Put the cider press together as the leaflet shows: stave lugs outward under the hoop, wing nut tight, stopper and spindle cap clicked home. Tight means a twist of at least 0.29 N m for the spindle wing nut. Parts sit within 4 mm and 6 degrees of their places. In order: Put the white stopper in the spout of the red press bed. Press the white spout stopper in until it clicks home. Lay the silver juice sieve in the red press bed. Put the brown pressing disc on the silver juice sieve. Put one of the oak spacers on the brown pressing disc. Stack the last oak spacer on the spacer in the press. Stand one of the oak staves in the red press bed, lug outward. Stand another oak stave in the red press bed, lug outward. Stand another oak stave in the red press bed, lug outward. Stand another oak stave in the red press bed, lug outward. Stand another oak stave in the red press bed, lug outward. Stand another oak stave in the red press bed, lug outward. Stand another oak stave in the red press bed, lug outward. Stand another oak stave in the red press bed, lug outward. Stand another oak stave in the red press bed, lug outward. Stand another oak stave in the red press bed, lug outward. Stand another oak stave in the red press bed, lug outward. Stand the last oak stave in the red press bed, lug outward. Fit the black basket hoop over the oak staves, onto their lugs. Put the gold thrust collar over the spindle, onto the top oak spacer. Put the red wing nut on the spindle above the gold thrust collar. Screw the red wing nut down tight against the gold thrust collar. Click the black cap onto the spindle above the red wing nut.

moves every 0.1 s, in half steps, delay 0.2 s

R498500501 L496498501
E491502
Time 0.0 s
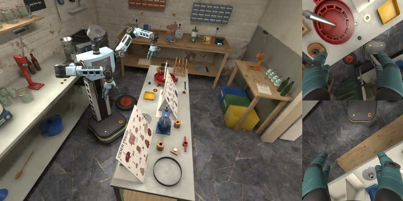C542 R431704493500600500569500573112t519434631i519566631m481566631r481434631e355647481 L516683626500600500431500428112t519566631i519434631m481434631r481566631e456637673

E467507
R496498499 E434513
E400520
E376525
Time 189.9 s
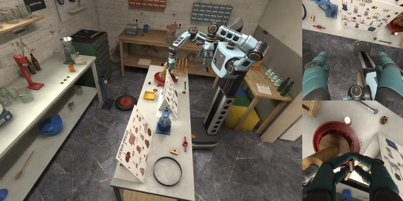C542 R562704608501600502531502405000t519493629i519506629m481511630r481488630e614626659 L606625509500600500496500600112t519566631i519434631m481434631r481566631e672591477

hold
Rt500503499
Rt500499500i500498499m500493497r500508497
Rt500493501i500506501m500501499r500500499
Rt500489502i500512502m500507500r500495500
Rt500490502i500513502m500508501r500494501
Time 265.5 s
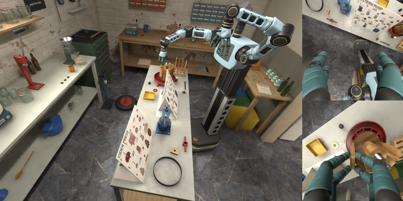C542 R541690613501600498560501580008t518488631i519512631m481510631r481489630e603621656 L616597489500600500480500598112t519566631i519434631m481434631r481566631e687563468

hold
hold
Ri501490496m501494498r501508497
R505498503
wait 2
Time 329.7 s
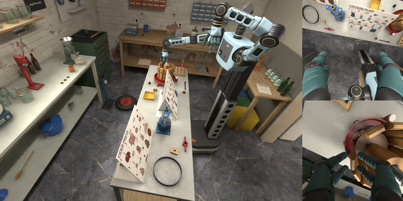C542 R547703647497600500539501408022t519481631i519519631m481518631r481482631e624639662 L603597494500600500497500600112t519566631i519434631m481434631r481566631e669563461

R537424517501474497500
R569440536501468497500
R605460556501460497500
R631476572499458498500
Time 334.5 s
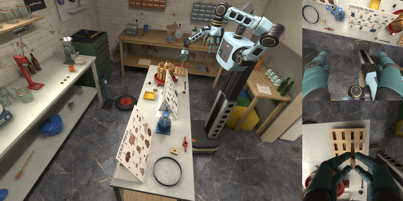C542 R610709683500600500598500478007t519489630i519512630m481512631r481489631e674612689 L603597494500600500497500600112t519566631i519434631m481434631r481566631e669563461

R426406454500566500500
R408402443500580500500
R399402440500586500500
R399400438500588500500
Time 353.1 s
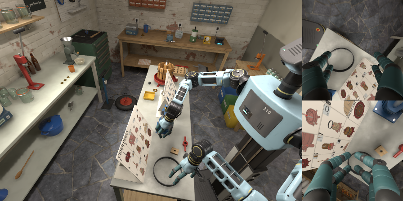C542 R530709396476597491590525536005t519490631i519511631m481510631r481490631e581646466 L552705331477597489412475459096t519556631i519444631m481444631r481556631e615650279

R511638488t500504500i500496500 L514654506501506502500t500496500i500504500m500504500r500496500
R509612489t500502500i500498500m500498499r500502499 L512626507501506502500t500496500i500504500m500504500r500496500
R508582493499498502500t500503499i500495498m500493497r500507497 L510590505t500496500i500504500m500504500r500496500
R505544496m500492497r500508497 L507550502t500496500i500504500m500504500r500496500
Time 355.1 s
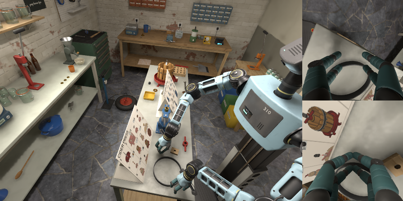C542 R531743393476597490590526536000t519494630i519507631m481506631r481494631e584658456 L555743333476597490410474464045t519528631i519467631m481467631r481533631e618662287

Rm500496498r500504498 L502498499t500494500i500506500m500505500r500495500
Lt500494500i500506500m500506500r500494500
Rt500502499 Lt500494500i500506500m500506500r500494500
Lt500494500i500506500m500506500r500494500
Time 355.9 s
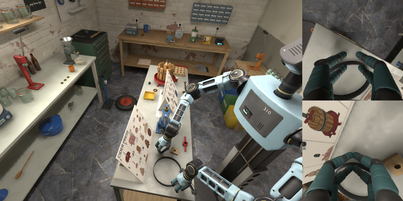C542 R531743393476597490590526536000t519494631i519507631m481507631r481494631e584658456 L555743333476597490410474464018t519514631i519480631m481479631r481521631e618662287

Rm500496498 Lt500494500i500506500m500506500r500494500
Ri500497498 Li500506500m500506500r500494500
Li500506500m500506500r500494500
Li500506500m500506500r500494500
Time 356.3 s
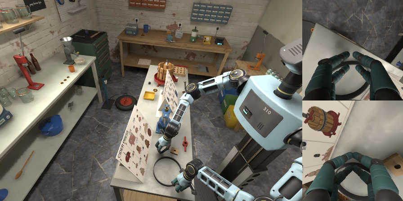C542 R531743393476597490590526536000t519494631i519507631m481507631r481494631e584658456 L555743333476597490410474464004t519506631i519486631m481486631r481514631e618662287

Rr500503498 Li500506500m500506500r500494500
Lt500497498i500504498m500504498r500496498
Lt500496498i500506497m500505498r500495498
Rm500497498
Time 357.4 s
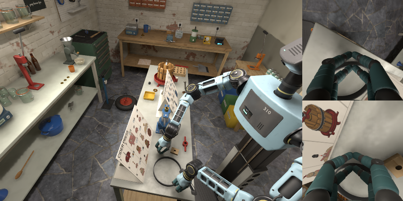C542 R532746392476597490590526536000t519494631i519507630m481507630r481494630e584659455 L555745333476597490410474464000t519504631i519492631m481494631r481506631e618662288

R505530496 L501530504i500505498
R504512499500500500500
Lt500498499
Li500505498
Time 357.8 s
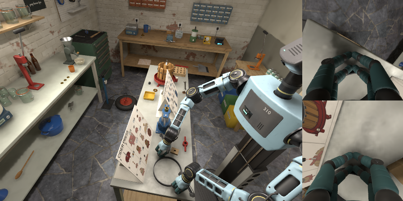C542 R532753391476597490590526535000t519494631i519507630m481507630r481494630e586662450 L555753334476597491410475464000t519504631i519492631m481494631r481506631e618665292

hold
R504500499
R505500494 L499500504
R507500489 L497500511
R508498485 L496498516t500498499i500504498
R508498485 L494498516m500503498r500497498
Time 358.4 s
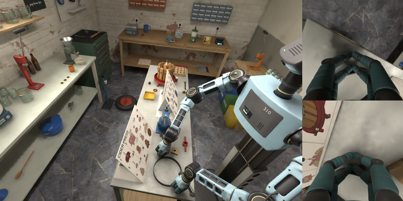C542 R533753391476597490590526535000t519494631i519507631m481507630r481494630e586662450 L555753334476597491410474464000t519505631i519492631m481494631r481506631e618665292

R509498483 L495498518
R509498483
Lr500497499
R507494483m500497499 L496492516t500498499
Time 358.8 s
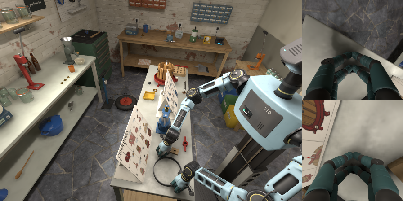C542 R533753390476597492590525535000t519494631i519507631m481507630r481494630e586663449 L555753335477597490410474464000t519505631i519492631m481493630r481506630e617666294

R507480483 L496478516m500503499
R507466483 L496464516
R507454483 L499454517
R510456484 L499456517
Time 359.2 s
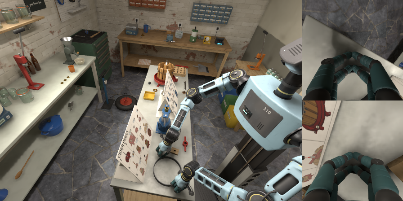C542 R533751390476597492590525535000t519494631i519507631m481507630r481494630e585662450 L554751335477597489410474464000t519505631i519492631m481493630r481506630e617665293

R510470484 L498470515
L498482515
hold
hold
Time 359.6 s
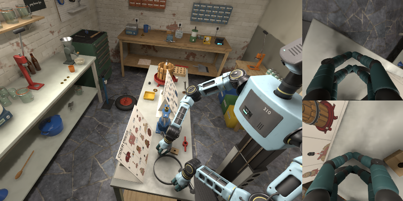C542 R533746390476597492590526535000t519494631i519507631m481507630r481494630e585660452 L554746335477597489410474464000t519505631i519492631m481493630r481506630e617664290

hold
Rt500501499i500497499m500496499
R508488485 L496488516
R502470487 L491470517t500499499
R490448486498496499500t500502499 L481448520502500501500i500503498
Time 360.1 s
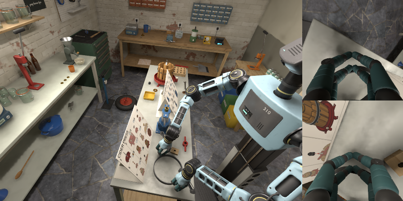C542 R533746390476597492590525535000t519494630i519507631m481507630r481494630e584660453 L554746335477597489410475464000t519505631i519492631m481493630r481506630e617663290

R480424489 L476424524502498501500
R474408491 L468406526
R470396492498496501500 L466396527502498501500
R469394493498494501500 L464394527502498501500
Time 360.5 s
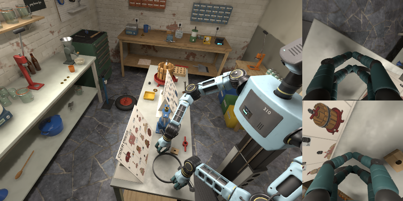C542 R530739390476597492590525536000t519494630i519507631m481507630r481493630e583657454 L552739336477597489410474464000t519505630i519492630m481493630r481506630e616661289

R470394492 L464394527502498501500
R470396492496496499500 L464394527502498501500
R470396492496496499500 L466392525502498501500
R470394490498494499500 L466392527502496501500
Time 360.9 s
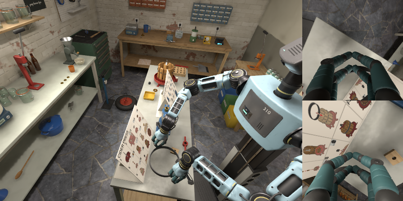C542 R523722392476597492589525538000t519494630i519507631m481506630r481493630e580651458 L546722338477597489411474462000t519505630i519492630m481493630r481506630e611656289

R470392492 L466392527i500504499
R470394492498494499500i500497498 L466394527502498501500
R472396492 L466392527502498501500t500498500
R472394492498496501500 L466394527502498501500
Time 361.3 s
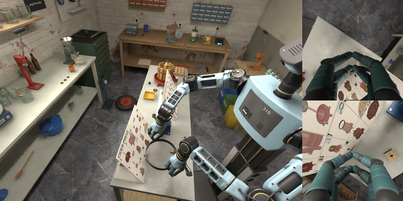C542 R516704393477597491588525540000t519494630i519507631m481506630r481493630e577644459 L541704340477597488412474460000t519505630i519492630m481493630r481506630e606650290

R472394492498496501500 L466392527502498501500
R472398492498494501500 L468398526502498501500t500498499
R480414489 L474414525503498503500
R488434487i500496499 L479434521
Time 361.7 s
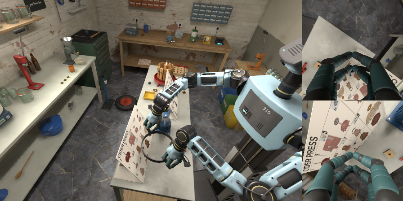C542 R510686395477597490588525541000t519494630i519507630m481506630r481493630e574636458 L535687342478597488413475458000t519505631i519492630m481493630r481506630e600642294

R500460485 L488460516t500498499
Rr500504498
hold
hold
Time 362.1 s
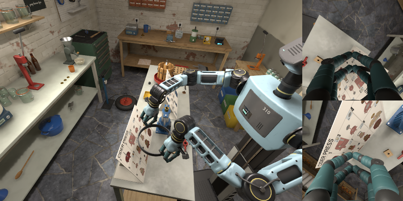C542 R505674396477597490587525542000t519494630i519507630m481506630r481493630e572631456 L531675343478597488413475457000t519505630i519492630m481493630r481506630e597636297

R509494483 L500494515
B499503497
B497510489
B494519478
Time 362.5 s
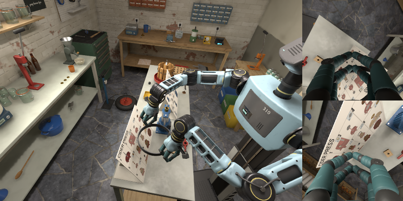C542 R505674396477597490587525542000t519494630i519507630m481506630r481493630e572631456 L531674344478597488413474457000t519505630i519492630m481493630r481506630e597636297

Ri500497499 B492527467
R517492475 B489536457
B487544449
B486551441
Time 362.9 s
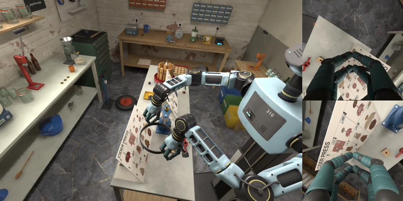C542 R510674400476597492590525536000t519494630i519507630m481506630r481493630e580631455 L532674346477597489410474464000t519505630i519492630m481493630r481506630e595636294

B485556434
B484561429
B483564425
B483566422
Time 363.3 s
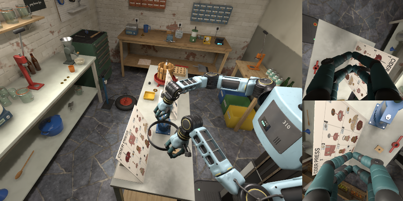C542 R526674406475597496595525519000t519494630i519507630m481506630r481493630e603631448 L538674349475597494405474481000t519505630i519492630m481493630r481506630e591636287

L504494512r500498499 B483567421
B483567422
B483566424
B484562427
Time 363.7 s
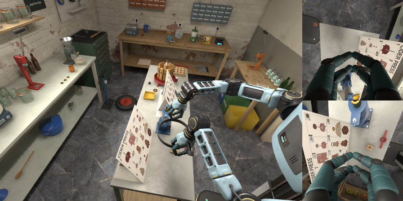C542 R550674411475597503596525493000t519494630i519507630m481506630r481493630e637631429 L546674352474597500403474506000t519505630i519492630m481493630r481506630e580636279

B485558432
Li500503498 B486552438
B487546446
B488539454
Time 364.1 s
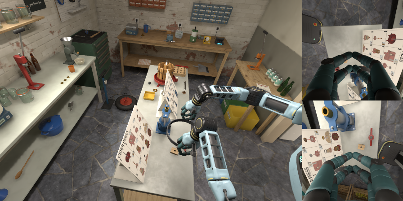C542 R568674409476597508593525474000t519494630i519507630m481506630r481493630e658631410 L553674353475597506407474525000t519505630i519492630m481493630r481506630e571636275

B490531464
B493522474
B496513484
hold
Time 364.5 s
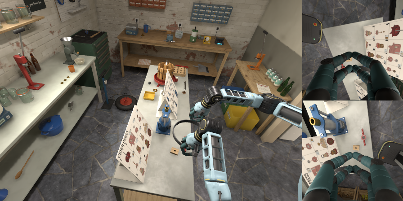C542 R578674407477597511590525464000t519494630i519507630m481506630r481493630e666631399 L556674352476597508410474535000t519505630i519492630m481493630r481506630e567636273

B500505496
B501511492
B501519485
Rt500503499 B500526480
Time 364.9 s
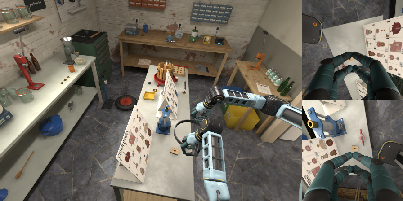C542 R580675408477597511589525461000t519494630i519507630m481506630r481493630e669631395 L557674354476597509411474538000t519505630i519492630m481493630r481506630e564636272

B500533474
Rm500496498r500505498 B501540469
Li500504499 B502546465
B502550461
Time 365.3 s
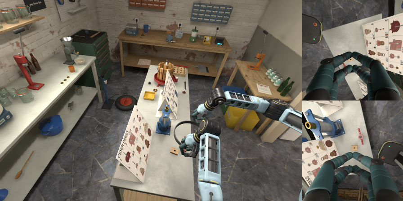C542 R581674403478597513586525456000t519494630i519507631m481506630r481493630e669631388 L555674351477597511414474543000t519505630i519492630m481493630r481506630e558636270

B502555456
B502559453
B503562451
Rt500502499 B503565449
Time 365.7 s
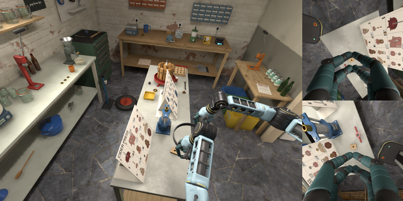C542 R583674398480597515580525446000t519494630i519507631m481507630r481493630e668631372 L550674349478597513419475553000t519505630i519492630m481493630r481506630e545636268

B503567448
B503568447
B504567447
B503567447
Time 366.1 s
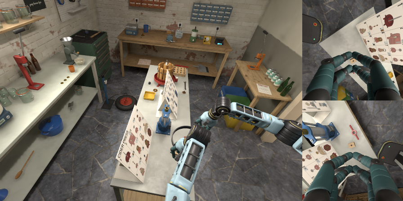C542 R583674389482597518571525434000t519494630i519507631m481507630r481493630e664631351 L543674345480597516428474565000t519505630i519492630m481493630r481506630e526636267

B503565449
B503563451
B503560453
B502556456
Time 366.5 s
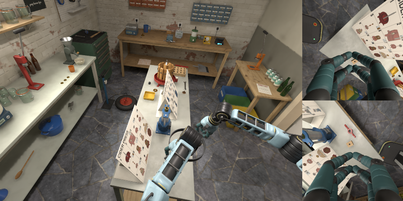C542 R582674381485597521560525424000t519494630i519507631m481507630r481493630e656631330 L536674344483597519439474575000t519505630i519492630m481493630r481506630e507636269

B502551460
B501546464
B501540468
B501534473
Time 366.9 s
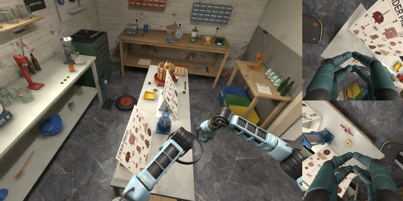C542 R580674373488597523549525416000t519494630i519507631m481507630r481493630e645631311 L529674344486597521451475583000t519505630i519492630m481493630r481506630e488636274

B501527479
B500520485
B500513490
hold
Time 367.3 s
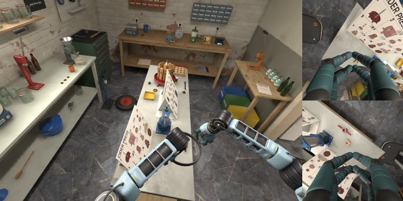C542 R579674370490597523543525414000t519494630i519507631m481507630r481493630e641631305 L526674344488597522456475586000t519505630i519492630m481493630r481506630e482636277

hold
B500500500
B500501499
B500502498
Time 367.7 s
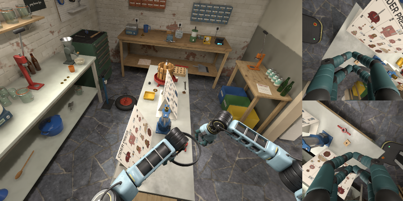C542 R579674370490597523542525413000t519494630i519507631m481507630r481493630e639631303 L526674344488597522457474587000t519505630i519492630m481493630r481506630e480636278

B500503497
B500504497
B500504497
B500505497
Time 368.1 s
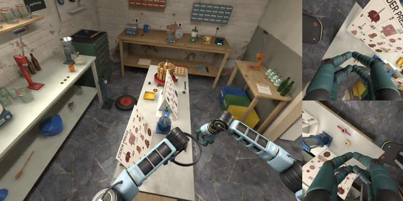C542 R579674369490597523542525413000t519494630i519507631m481507630r481493630e639631302 L526674344488597522458474587000t519505630i519492630m481493630r481506630e479636278

B500505496
Lt500499499 B500506495
B500506495
Li500503499 B500507495
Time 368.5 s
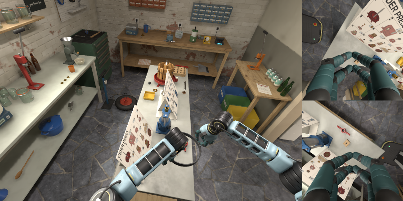C542 R579674369490597523541525412000t519494630i519507631m481507630r481493630e638631301 L526674344488597523458474587000t519505630i519492630m481493630r481506630e478636278

B500507494
B500508494
B500508494
B500509493
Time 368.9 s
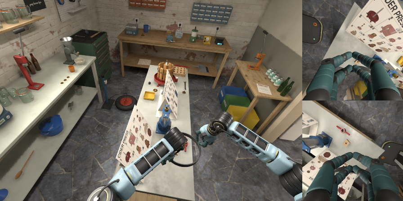C542 R579674368491597524539525412000t519494630i519507631m481507630r481493630e636631299 L525674344488597523460474588000t519506630i519492630m481493630r481506630e477636279

B500509492
B500510492
B500510493
Lt500498500i500503499 B500510493
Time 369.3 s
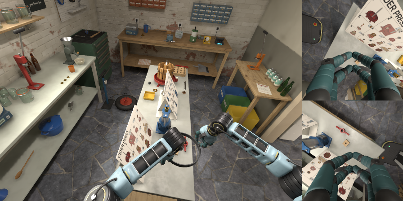C542 R578674367491597524537525411000t519494630i519507631m481507630r481493630e634631297 L524674344489597523462474589000t519506630i519492630m481493630r481506630e474636281

B500510492
B500511491
Lt500498499 B500511491
B500511492
